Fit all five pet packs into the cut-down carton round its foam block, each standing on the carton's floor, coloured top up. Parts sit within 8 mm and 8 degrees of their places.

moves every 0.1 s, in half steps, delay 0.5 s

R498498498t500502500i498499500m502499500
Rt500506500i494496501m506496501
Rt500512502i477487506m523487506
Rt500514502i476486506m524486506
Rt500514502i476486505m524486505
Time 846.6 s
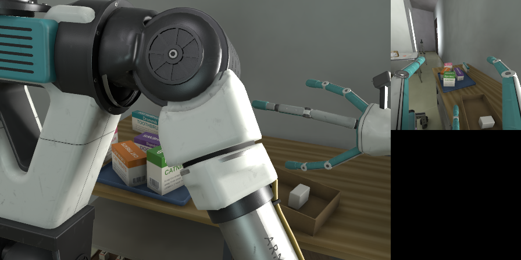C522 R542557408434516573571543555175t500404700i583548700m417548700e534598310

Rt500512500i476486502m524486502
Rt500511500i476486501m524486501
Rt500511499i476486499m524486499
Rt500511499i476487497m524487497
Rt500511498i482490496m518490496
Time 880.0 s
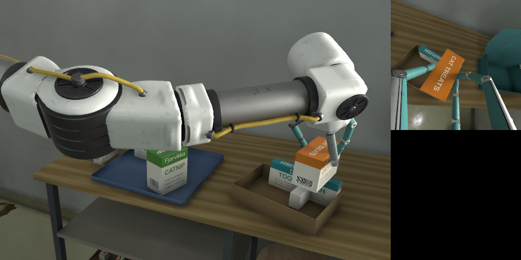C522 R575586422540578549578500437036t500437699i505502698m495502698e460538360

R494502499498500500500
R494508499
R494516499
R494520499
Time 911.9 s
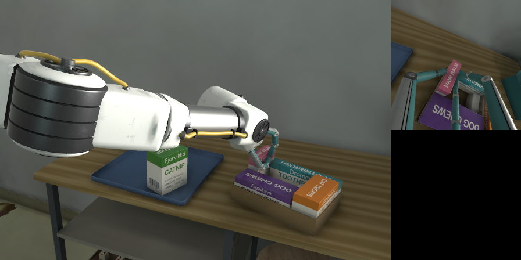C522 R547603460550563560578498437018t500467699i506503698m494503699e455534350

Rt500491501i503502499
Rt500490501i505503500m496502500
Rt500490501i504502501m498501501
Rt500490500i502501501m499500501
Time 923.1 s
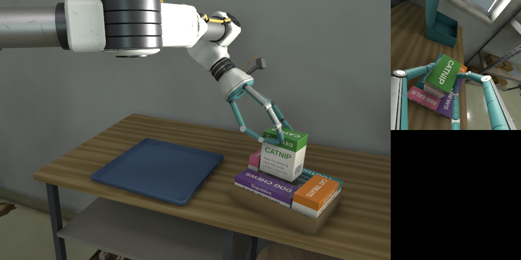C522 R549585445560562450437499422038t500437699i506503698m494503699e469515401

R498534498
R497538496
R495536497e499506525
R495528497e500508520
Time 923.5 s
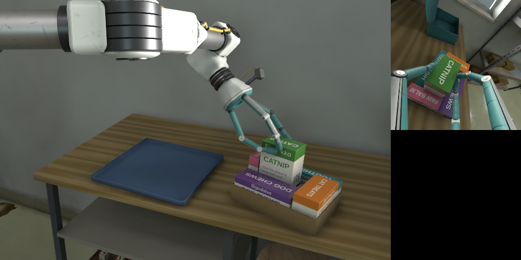C522 R549591445560562450437499422038t500437699i506503698m494503699e469517403

R495516497e499504516
hold
hold
hold
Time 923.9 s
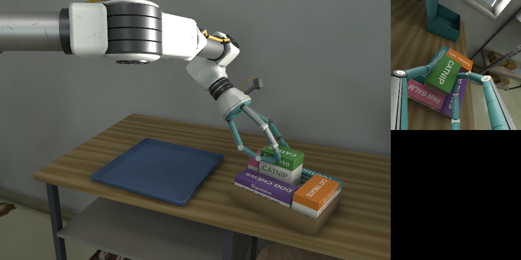C522 R549599444560562450437499422038t500437699i506503698m494503699e468519405

hold
R498496498t500492499i503502499m497502499
Rt500490499
Rt500490499
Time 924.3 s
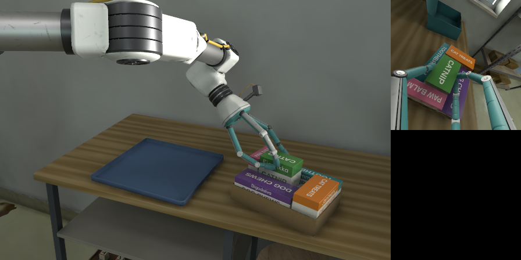C522 R549600444561562450437499422038t500437699i506503698m494503699e468518406

Rt500493500i505503501m495503501
Ri504502501
Rt500498501i503501501m497501501
Rt500498501i500500501
Rm500500501
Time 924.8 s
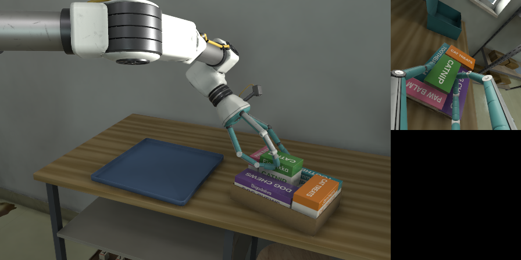C522 R549600444561562450437499422048t500428698i508505697m492504698e468519406

Ri499500501
Rt500499500
hold
hold
R495486497
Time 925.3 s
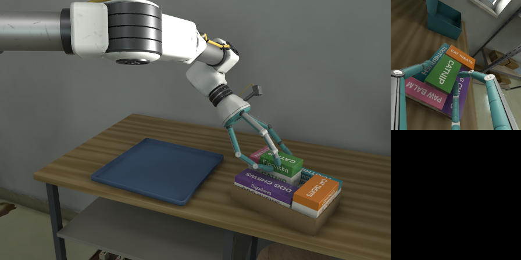C522 R549600444561562450437499422057t500422699i511506699m488506699e468519406

R495474495
R493458495
R493448495
R493440497
R490434502
R478426514
R464420525
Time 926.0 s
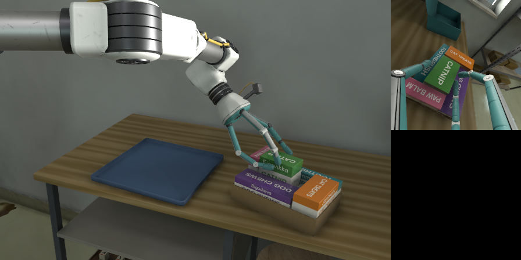C522 R549597444561562450437499422057t500422699i511506699m488506699e469518404

R452420536
R445426541498500500500
R450442538
R459456530
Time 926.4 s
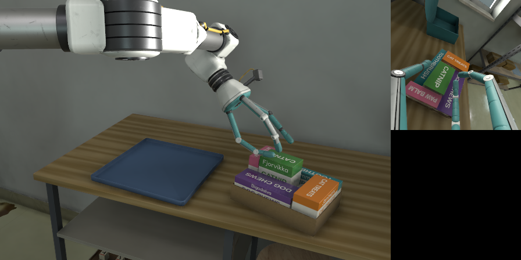C522 R547586445561562450437499422057t500422699i511506699m488506699e469516401

R475474517
hold
hold
R498496498
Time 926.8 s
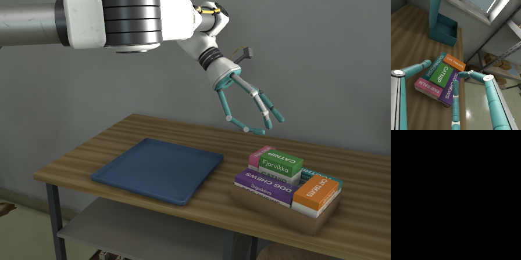C522 R539575452561562450437499422057t500422699i511506699m488506699e468512403

hold
hold
hold
hold
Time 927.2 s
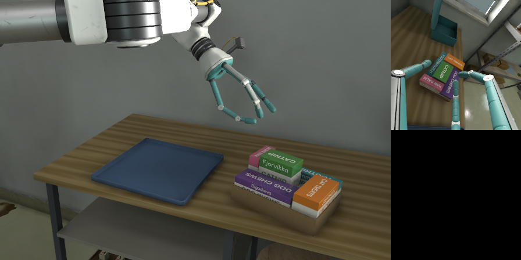C522 R537573453560562450437498422057t500422699i511506699m488506699e468511404

hold
hold
hold
hold
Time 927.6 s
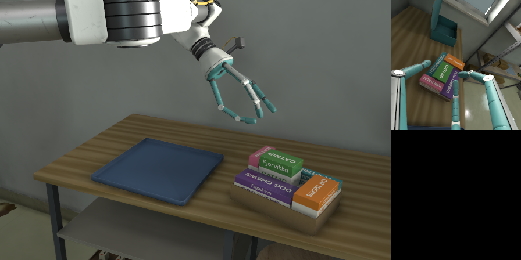C522 R537573453560562450437498422057t500422699i511506699m488506699e468511404

hold
hold
hold
hold
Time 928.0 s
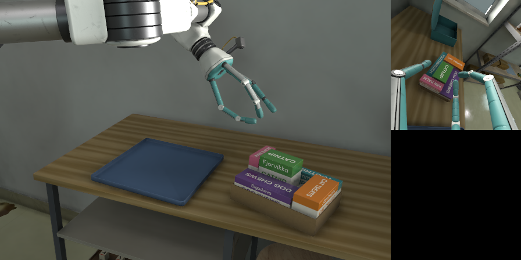C522 R537573453560562450437498422057t500422699i511506699m488506699e468511404

done
